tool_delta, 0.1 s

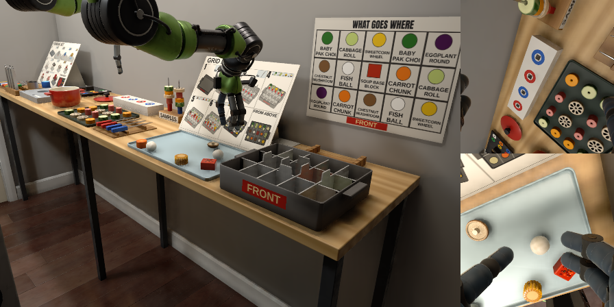R -1 258 958, 0 100 0, 49 0 -87, 46, tips 0 -32 146, 12 31 147, -12 31 147. L -389 117 1382, 17 84 51, -36 54 -76, 126, tips 0 75 145, 12 -74 147, -12 -74 147. Base. Camera 369, 0 35 94, 100 -1 0

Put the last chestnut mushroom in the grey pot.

R500467511500500477501t500499500i500501501m500500500 B500500500
